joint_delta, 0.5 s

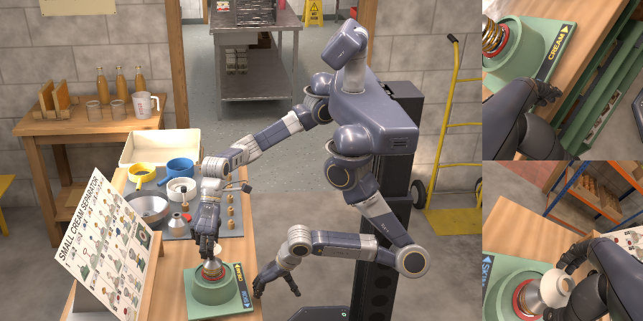R joints -13 64 -59 66 57 -68 -8, 461 218 180, 1 0 -100, 27 96 1, 54, tips 15 10 125, 24 79 126, 6 80 126, -10 40 64, -21 39 57. L joints -40 -39 47 126 37 -75 -21, 264 256 38, -23 6 -97, -89 39 23, 96, tips 15 12 123, 21 -106 124, 4 -106 125, -13 -107 122, -28 -104 102. Torso joints 620. Base. Camera 380 1322 1093, -1 -87 -49, -100 2 -2

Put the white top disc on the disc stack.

R506478496497492521487498t501501500i500500500m500499500r500500500l500500500 B500500500
